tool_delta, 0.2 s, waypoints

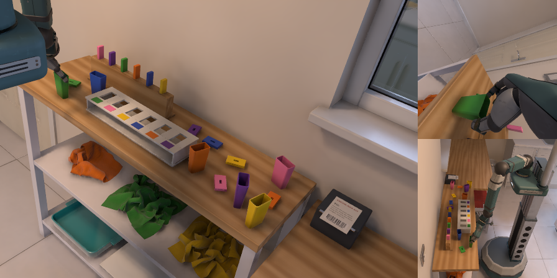R -403 652 1186, 37 88 30, -63 0 78, 37, tips 15 10 125, 15 80 126, 6 44 74. Camera 737, 9 58 81, 99 -15 0

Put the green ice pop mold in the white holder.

R500500499500500500483t500506499i501491499m500500498
